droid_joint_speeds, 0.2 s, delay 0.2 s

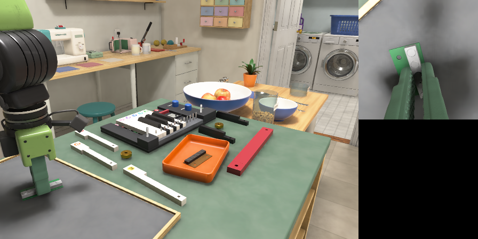R joints 16 29 128 0 23 -56, 633 -162 845, 0 0 -100, 65 -76 0, 11. Torso joints 531. Camera 910 -559 1158, -6 93 -37, 100 7 1

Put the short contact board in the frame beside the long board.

[0.00, -0.01, -0.01, 0.00, 0.02, 0.00, 1.00, 0.000]
